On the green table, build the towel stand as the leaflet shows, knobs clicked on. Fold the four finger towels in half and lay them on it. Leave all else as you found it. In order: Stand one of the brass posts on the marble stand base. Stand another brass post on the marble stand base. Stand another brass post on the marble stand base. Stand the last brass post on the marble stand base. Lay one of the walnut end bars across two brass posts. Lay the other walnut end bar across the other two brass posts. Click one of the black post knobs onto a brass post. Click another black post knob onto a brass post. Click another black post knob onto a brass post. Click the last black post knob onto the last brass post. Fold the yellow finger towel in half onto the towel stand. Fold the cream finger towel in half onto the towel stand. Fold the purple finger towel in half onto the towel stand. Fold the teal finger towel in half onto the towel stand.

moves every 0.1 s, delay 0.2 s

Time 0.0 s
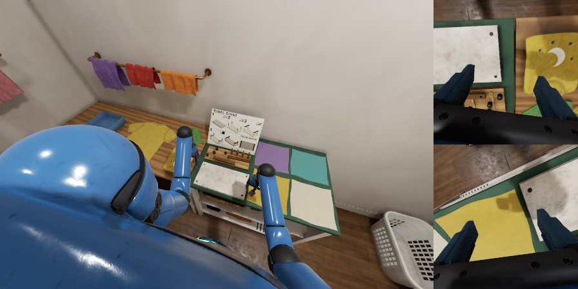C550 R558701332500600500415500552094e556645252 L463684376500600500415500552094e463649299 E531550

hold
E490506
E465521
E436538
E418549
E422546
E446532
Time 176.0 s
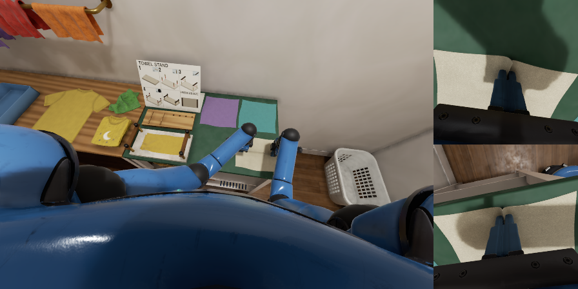C564 R588702333501600500484500401002e563647257 L540702340500600500516500599002e482638285 E508564

R500480500500500501500 L500481499499500500500
R500478499 L500478500
R501475500502500500500 L500474501502500500500
R500472500505500499500 L500472500506500499500
R500470499508500499500 L499471499509500499500
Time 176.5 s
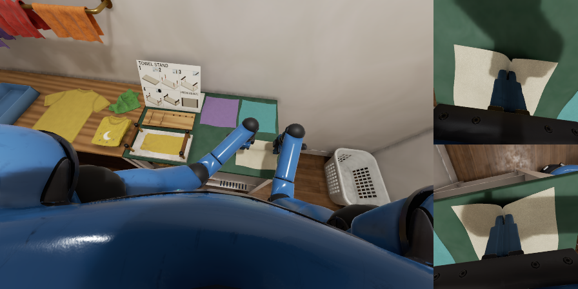C564 R588690333500600502484502401002e563647257 L540690341500600501516499599002e482638285 E508564

R500470499511500498500 L499470499510500499500
R499470500512500498500 L499470500511500498500
R498470501511500498500 L498470501512500498500
R496471503511500498500 L496471502511500499500
R494472503510500499500 L493472503510500499500
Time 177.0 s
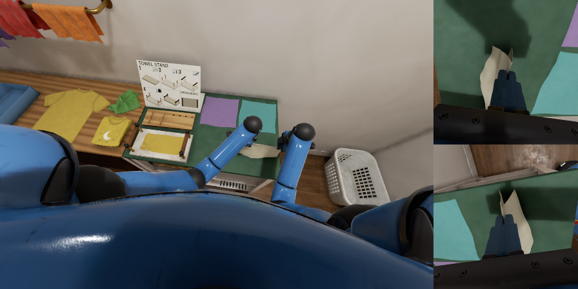C564 R588673333503598522485522404002e561648252 L540673341504598521515478596002e479641280 E508564

R491473504509500499500 L490474504510500499500
R487474505509500498500 L487474504509499499500
R485474506509499498500 L484474505508499499500
R483475506508499499500 L483475506508500499500
R482477506508500499500 L482477506508500499500
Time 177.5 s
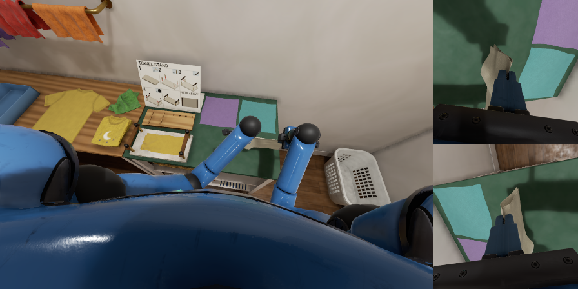C564 R582658336506592539486540409002e560649249 L534658343506592538514461591002e476643276 E508564

R481479507508500499500 L480480507508499499500
R479483507506499500500 L478483507507499500500
R477487507504499500500 L477487507505500500500
R475492508 L475492507
R473495509501500500500 L472495508
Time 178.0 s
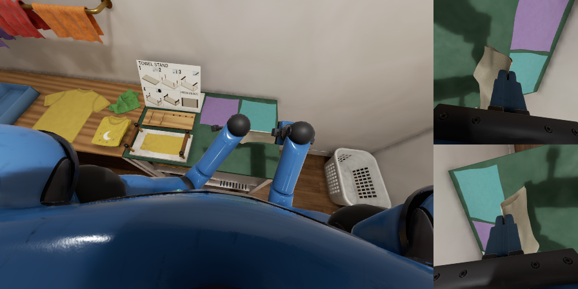C564 R570647339507586550487551415002e559649250 L522647346508586550513449585002e471645274 E508564

R472498509 L471498509
R471499508 L471500509
R471500508 L471500508
R471500508 L471500508
R472500508500500500500 L471500508
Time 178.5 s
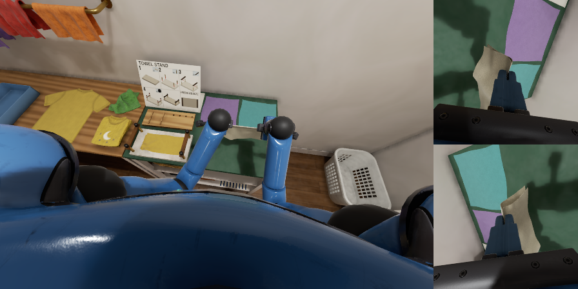C564 R554646344507586551487551415002e556648254 L507646351508586550513449585002e464646273 E508564

R473500507 L472500508
R475500507 L474500508
R477500507 L477500507
R481499506 L481500505
R484499504 L484500504
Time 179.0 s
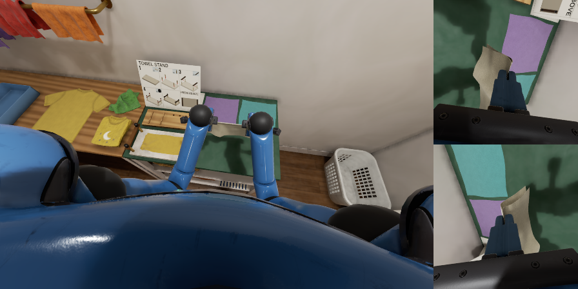C564 R540646348507586551487551415002e552647260 L492646356508586550513449585002e459647272 E508564

R487500503 L487500503
R490500503 L490499503
R494500502 L493499502
R497500501 L496500501500499500500
L498500500
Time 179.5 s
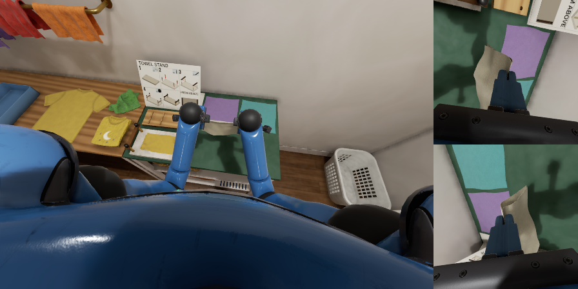C564 R533646350507586551487551415002e550646262 L485646357508586550513449585002e457647272 E508564

hold
hold
hold
R500500500
hold
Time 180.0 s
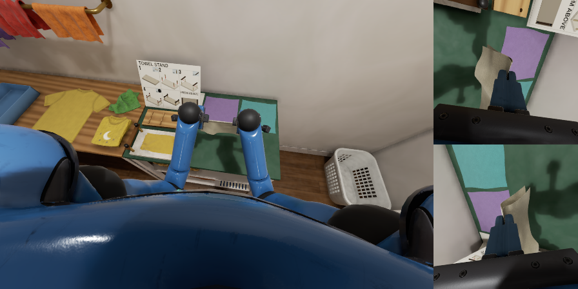C564 R533646350507586551487551415002e550646262 L485646358508586550512449585002e457647272 E508564

hold
B500501500
B500506500
B499514500
B499522500
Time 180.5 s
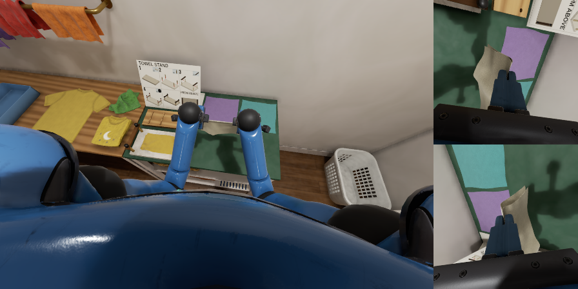C564 R532646351507586551487551415002e549646263 L484646358507586550512449585002e456647272 E508564

B499529500
B499535500
B498541500
B498546500
B498550500
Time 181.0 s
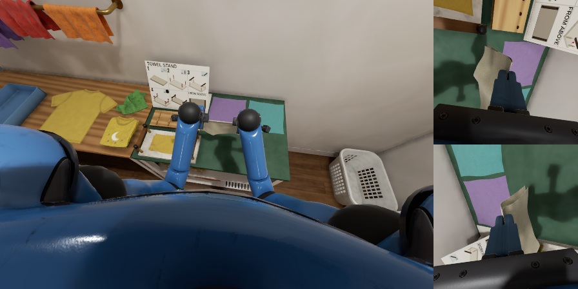C564 R532646350507586551487551415002e549646262 L485646358507586550512449585002e457647272 E508564

B498553500
B497555500
B497556500
B498555500
B498554500
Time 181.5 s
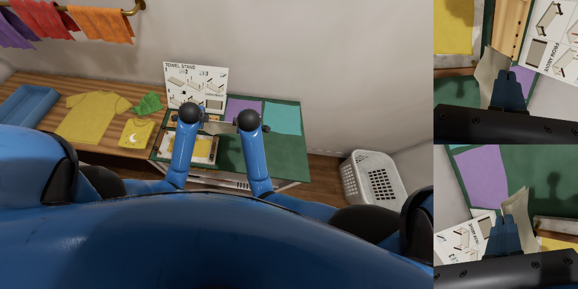C564 R533646350507586551487551415002e550646262 L485646357508586550512449585002e457647271 E508564

B497552500
B498549500
B498543501
B498538501
B499532500
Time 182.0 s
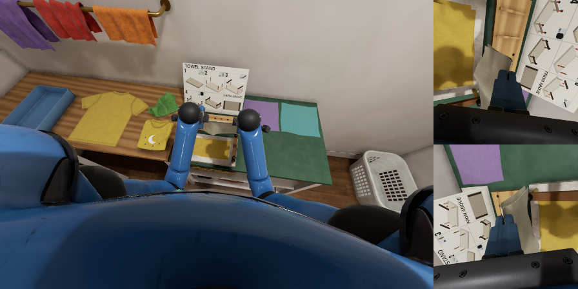C564 R533646350507586551488551415002e550646262 L485646358508586550512449585002e458647272 E508564

B499525500
B499518500
B500510500
hold
hold
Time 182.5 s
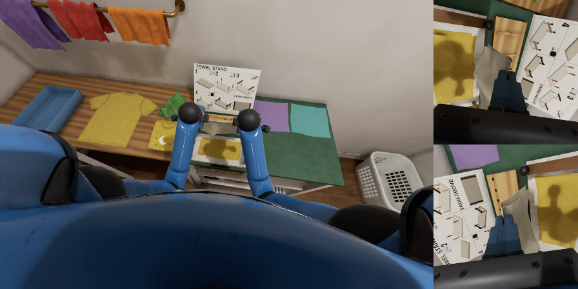C564 R533646350507586551488551415002e550646262 L485646358508586550512449585002e458648272 E508564

R503504502 L503503502
R501509504499500500500 L502508504499500501500
R500515507498500500500 L501515507
R500519510498500500500 L502520510498500500500
R501522508497500500500 L502523508497500500500
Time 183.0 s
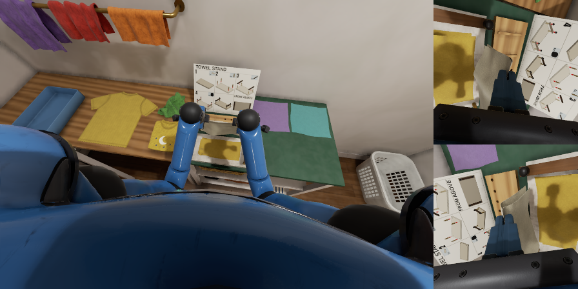C564 R533651353507587549487550414002e550646263 L485651360507587549513451586002e457648272 E508564

R501524505496500501500 L502523505497500501500
R501525503496500501500 L501524502496500501500
R501523501497500501500 L501523501496500500500
R500518500498500501500 L500518500497500500500
R499512500498500500500 L499512500
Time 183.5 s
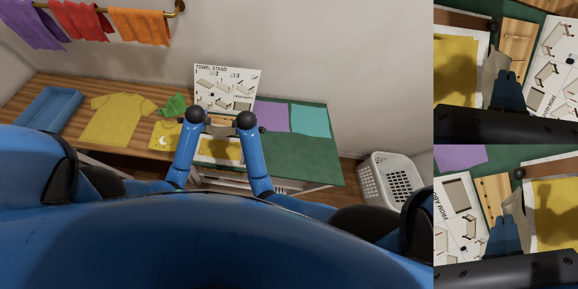C564 R533663355506590543487544411002e551646262 L486663362506590543513456589002e457648271 E508564

R499505500 L499505500
hold
hold
R500500499
hold
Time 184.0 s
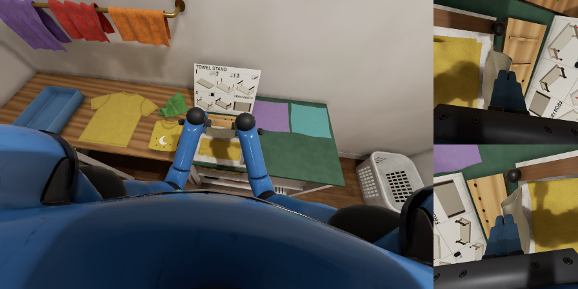C564 R533667355506591542487542410002e551646261 L486667362506591542513457590002e456648270 E508564

L500500500
hold
hold
hold
R500501499 L500501499
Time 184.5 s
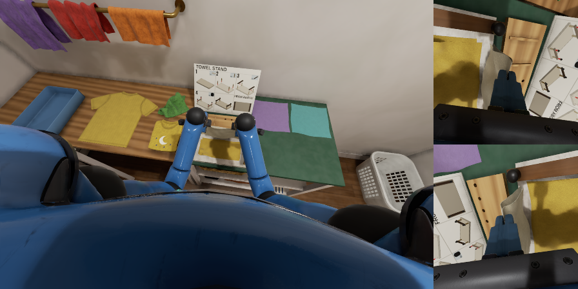C564 R533667355506591542487542410002e551647261 L486667362506591542513457590002e456648270 E508564

R500502499501500500500 L500502498
R499504497502500500500 L499505496501500500500
R499506495502500500500 L499507495502500500500
R499509492503500500500 L499509493503500499500
R498510491504500499500 L498510491504501499500
R498511489505500499500 L498511489505501499500
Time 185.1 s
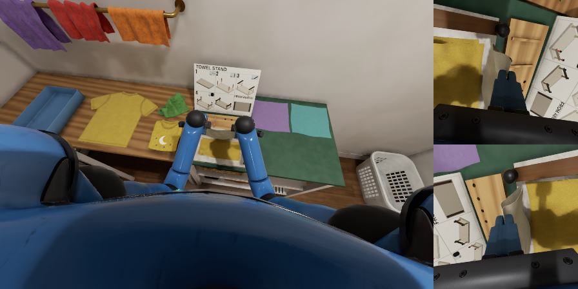C564 R533669354506590544487544411002e552648256 L486669361506590544513456589002e455649265 E508564

R498512488506500499500 L498511488505500499500
R498512487506500499500 L498512487506500499500
R498512487506500500500 L499512487506500499500
R499512488506500500500 L499512487506500499500
R498512488506500499500 L498512488506500499500
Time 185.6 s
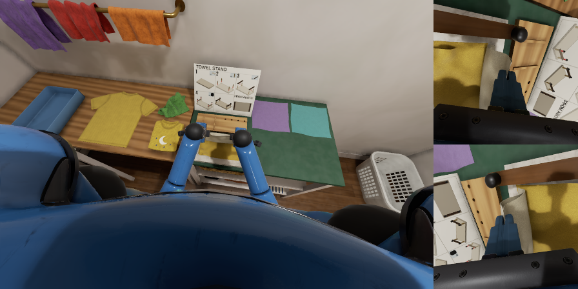C564 R532676347508584553488554416002e556649244 L485676354508585552513447584002e449649252 E508564

R498512487506500499500 L498512487506500499500
R498512487506500499500 L498511487506500499500
R498511487506500499500 L498511487506500499500
R498511487506500499500 L498512487506500499500
R498512487506500499500 L498511487506500499500
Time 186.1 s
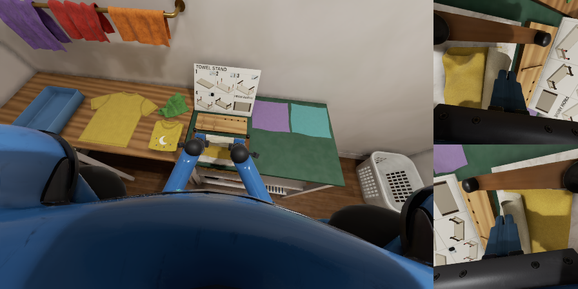C564 R531683340509578562488563423002e562649232 L484683347510578562512438577002e442647239 E508564

R498512487505500500500 L498511487506500499500
R498511487505500500500 L498511487506500500500
R498511487506500499500 L499511487505500500500
R499511487505500499500 L498510487505500499500
R499509489505500499500 L498509488505500499500
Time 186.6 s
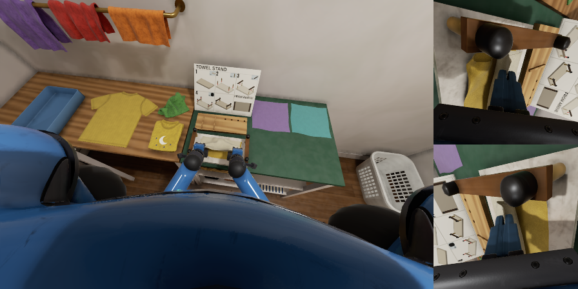C564 R530689333510570570489571430002e569647225 L483689340510571570511429570002e435644230 E508564

R499507491504500499500 L499508491504500499500
R499506492503500500500 L499506493503500499500
R499504495 L499504495502500500500
R500502498501500500500 L500502497
R500501499 L500501499
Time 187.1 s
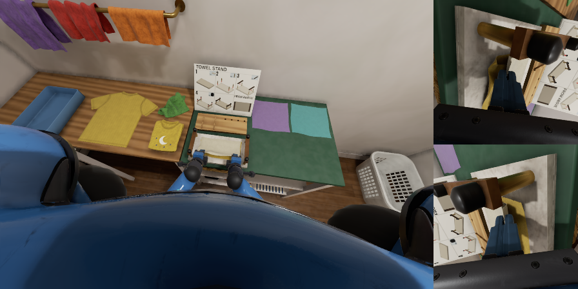C564 R529694327511565576490576436002e573646222 L482694334511565575510424564002e430641226 E508564

hold
hold
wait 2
R500500500500500500511 L500500500500500500511
hold
hold
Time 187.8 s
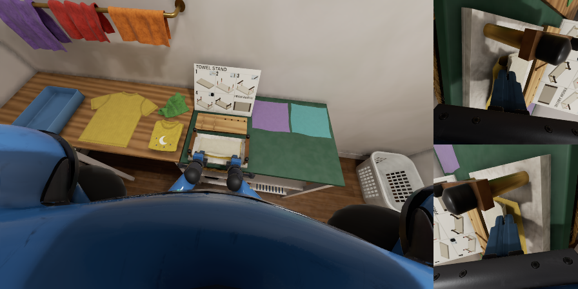C564 R529694327511564576490577437003e573646222 L482694334511565575510424564003e429641226 E508564

hold
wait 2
R500498498 L499498499
R500497496499500500500 L499497497499500500500
R499495493497500500503 L499495493498500500503
R498493490495499500505 L499493490496500501506
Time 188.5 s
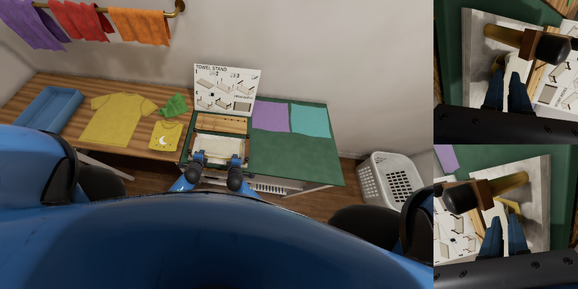C564 R529694326511564576490577436013e574646221 L482693334511565575510424564013e429641225 E508564

R498490488494499500500 L498491488494500501500
R499488488493500501509 L498489488493500501509
R499487490491500501500 L499487490492500501500
R499487492491500501513 L499486492491500501504
R499485495491501501500 L499485494491500501500
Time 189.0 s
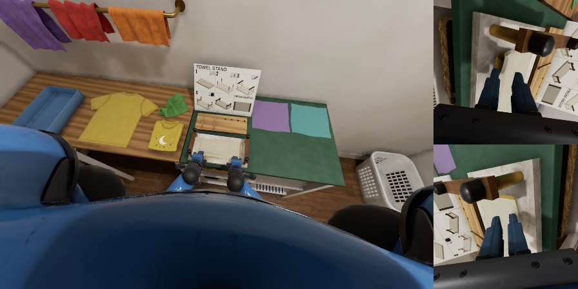C564 R528689321510572568490569428013e575645221 L481689328510572568511431572022e427640224 E508564

R499484497492501501506 L500484496492500501506
R500482499494500501500 L500482499494500501500
R500481501495500501506 L500481501495500501507
R500480502495500501500 L501480502495500501500
R501480502495500500506 L500480503495500501506
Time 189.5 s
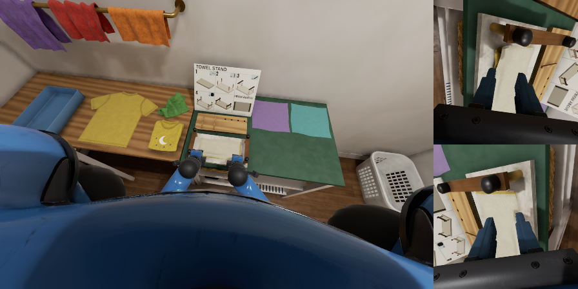C564 R528679319509582557488558419038e570647224 L481679325509582557512442581038e431642227 E508564

R500480502495500500500 L500481503495500501500
R500481503495500501504 L500482502495499501504
R500484502496500501500 L500483502496499501500
R500487501497500500500 L500486502497500500500
R500490501 L501490501498500500500
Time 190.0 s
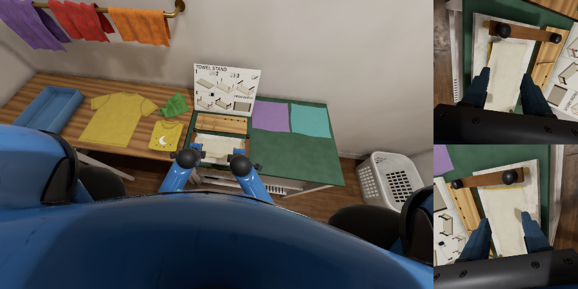C564 R528669320507587549488549414048e564648230 L481669327507587549513450586049e438646234 E508564

R500494501499501500500 L501494500
hold
hold
hold
B501497500
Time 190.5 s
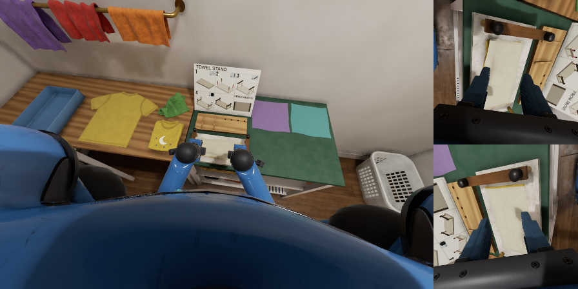C564 R528665320507588547487547413048e563649233 L481665327507588547513452587049e440646237 E508564

B503486500
B506472500
R505500500 B508459500
B509451500
B510447500
B510450500
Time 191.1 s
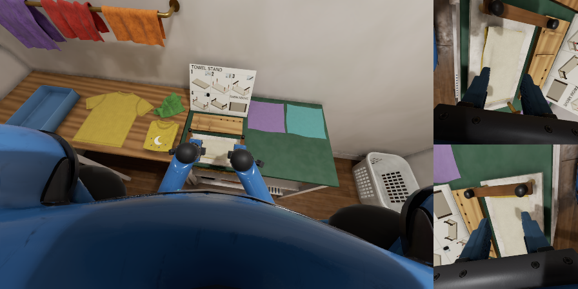C564 R528665320508588547487547413048e563649233 L481665327507588547513452587049e440646237 E508564

L497500500 B509457500
B506469500
B504482500
hold
B500499500
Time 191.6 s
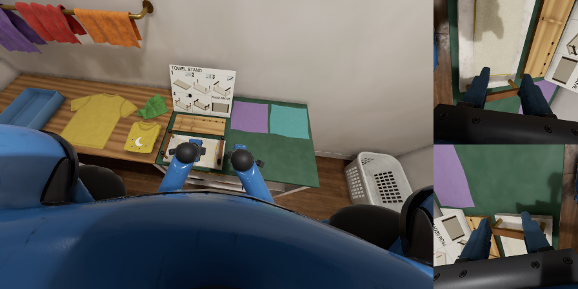C564 R527665320507588547487547413048e562649232 L480665327506588547513452587049e438646237 E508564

hold
B500498500
B501496500
B501495500
B501494500
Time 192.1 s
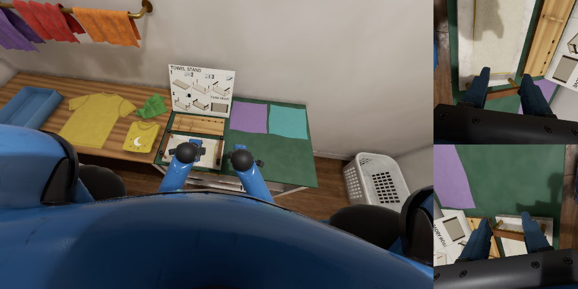C564 R528665320508588547487547413048e564649233 L481665327507588547512452587049e441646237 E508564

B501494500
B501494500
B501493500
B502492500
B502492500
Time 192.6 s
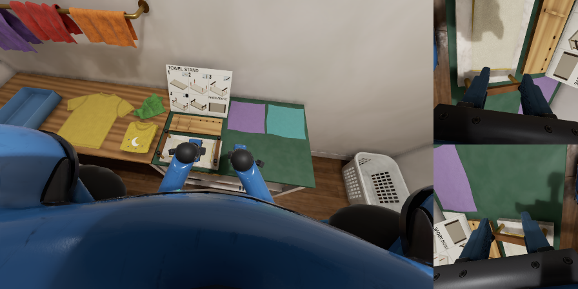C564 R528665320507588547487547413048e563649233 L481665327507588547513452587049e440646237 E508564

B502491500
B502490500
B502490500
B502491500
B502490500
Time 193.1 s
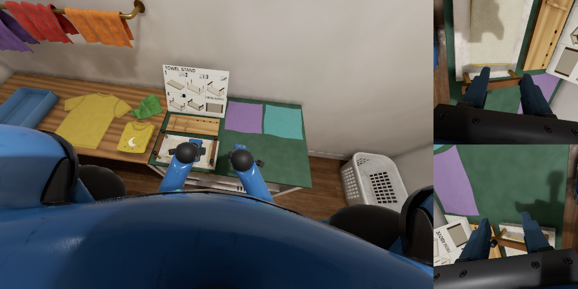C564 R528665320507588547487547413048e563649233 L481665327507588547513452587049e440646237 E508564

B502490500
B502490500
B502490500
B502489500
B502490500
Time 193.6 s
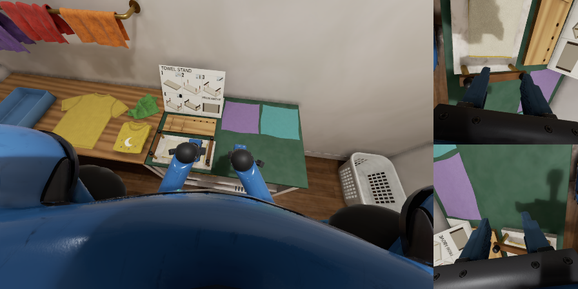C564 R528665320507588547487547413048e563649233 L481665327507588547513452587049e440646237 E508564

B502491500
B502491500
B502491500
B501491500
B501492500
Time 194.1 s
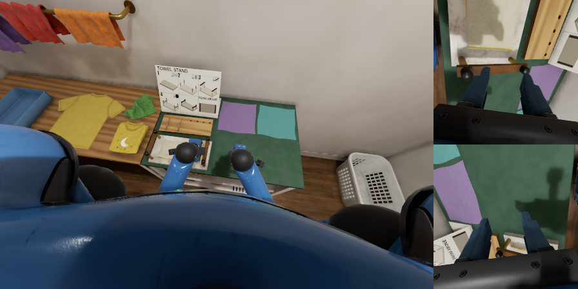C564 R528665320507588547487547413048e563649233 L481665327507588547513452587049e440646237 E508564

B501493500
B502494500
B501494500
B501495500
B501496500
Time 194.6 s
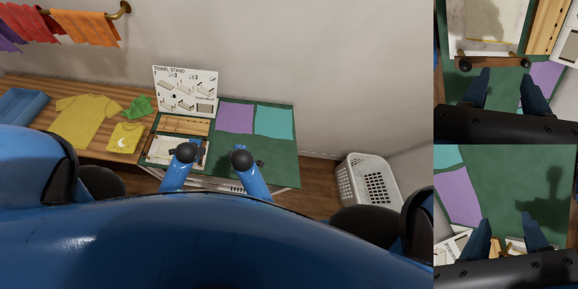C564 R528665320507588547487547413048e563649233 L481665327507588547513452587049e440646237 E508564

B501497500
B500497500
hold
hold
hold
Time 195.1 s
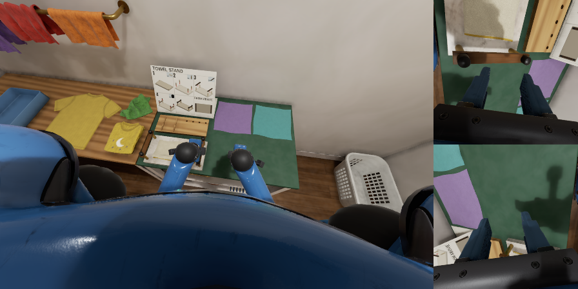C564 R528665320507588547487547413048e563649233 L481665327507588547513452587049e439646237 E508564

hold
hold
hold
hold
hold
hold
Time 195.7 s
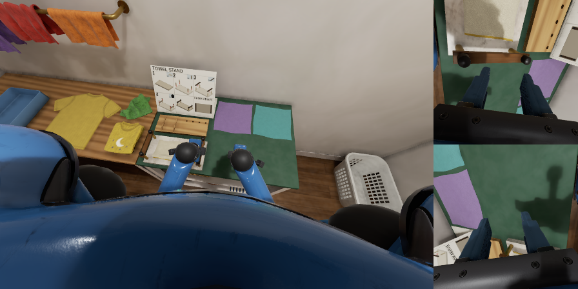C564 R528665320507588547487547413048e563649233 L481665327507588547513452587049e440646237 E508564

hold
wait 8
R502499503 L502498503
R504497507 L504497507
R507494513 L507495513
R510492520499500500500 L510492520499500500500
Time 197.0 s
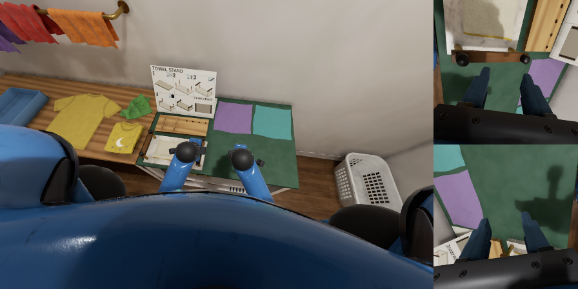C564 R529664322507588547487547413048e562649234 L482664329507588547513452587049e441647239 E508564

R513490528 L514489527
R517487533499500500500 L517487534499500500500
R519485536 L519485537
R520484539499500500500 L521484538499500501500
R520484539499500500500 L521484538499500501500
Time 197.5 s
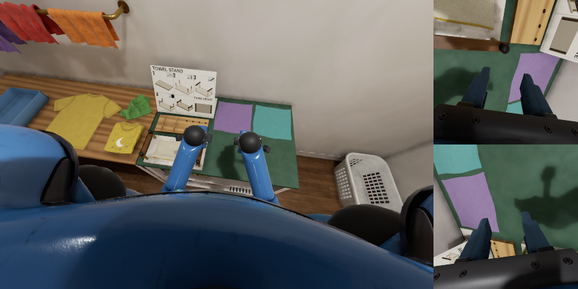C564 R537658337507589545487546412048e555649247 L490658344507589546513454588049e453649259 E508564

R519484538499500500500 L520484538499500500500
R518484539 L519484539
R518484539499500500500 L518484539498500500500
R515485539496500501500 L515484539496500500500
R513485540493500501500 L513485540494500501500
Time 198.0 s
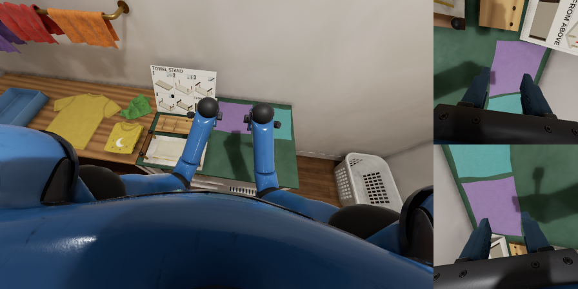C564 R547649359506590543487543411048e553644271 L501650366506590543513457589049e466643284 E508564

R512485541492500501500 L512486540492500501500
R510486541492500501500 L511485540492500501500
R509486540492500501500 L509485540492500501500
R509485539492500501500 L509486540492500501500
R508487535490500502500 L508487536489500501500
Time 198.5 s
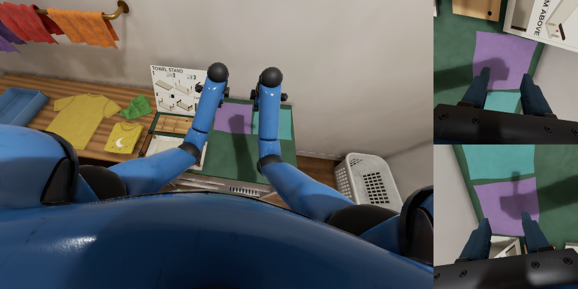C564 R554642382504596528487529405048e555628298 L507642389504596529514471595049e476627310 E508564

R506489531487500502500 L506488531486500502500
R504491525487500502500 L504490525487500502500
R502492520488500502500 L503493521489500501500
R501494514491500501500 L502495514492500501500
R500495508495500500500 L501495507495500500500
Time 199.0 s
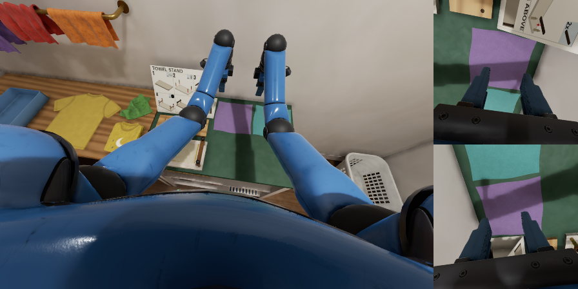C564 R557636399500600503486503401048e557603319 L511636406500600503514497599049e481599331 E508564

L500497502498500500500
R500498500
L501500500500500500500
hold
L500500500
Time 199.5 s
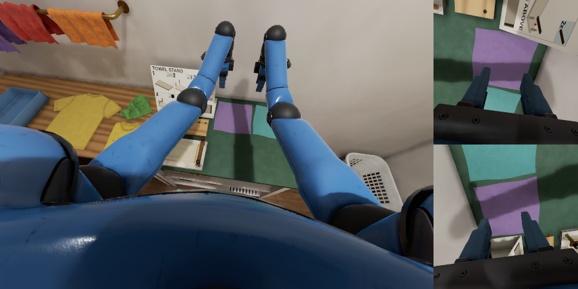C564 R557635401500600500486500401048e557596324 L511635408500600500514500599049e482591335 E508564

hold
hold
R500502499 L500502499
R500507499e500506500 L500506499e500507500
R500512500e500512501 L500512500e500514500
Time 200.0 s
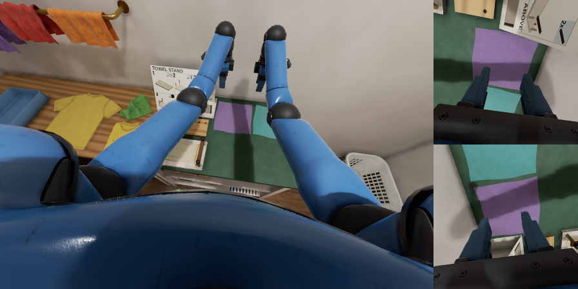C564 R557636401500600500486500401048e557596323 L511636408500600500514500599049e482591335 E508564

R500517500e500518501 L500517500e500519500
R500521500e500520500 L500521501e500521500
R500525500e500521499 L500525500e500522499
R500523500e500520500 L500523499e500521499
R500519499e500519500 L500519500e500520500
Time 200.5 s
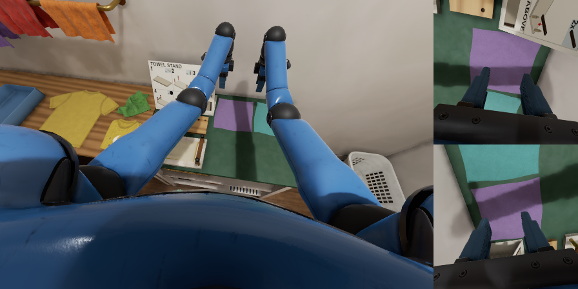C564 R557637401500600500486500401048e557596323 L511637408500600500514500599049e482591334 E508564

R500518499e500519500 L500518500e500519500
R500518499e500518500 L500518500e500519500
R500517500e500518501 L500517500e500519500
R500519500e500519501 L500518500e500520500
R500520500e500520500 L500520500e500521500
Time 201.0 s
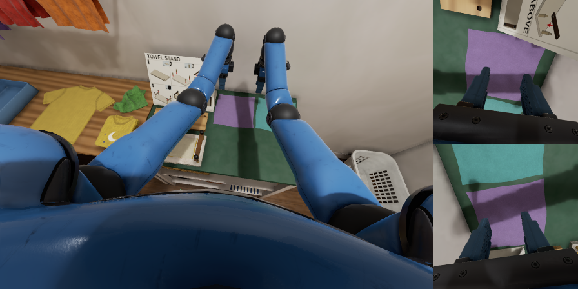C564 R557637401500600500486500401048e557596323 L511637408500600500514500599049e482591334 E508564

R500520500e500520500 L500520500e500521500
R500520499e500520500 L500520499e500521500
R500519499e500519500 L500519499e500520500
R500519500e500518500 L500519500e500519500
R500518500e500518501 L500518500e500519500
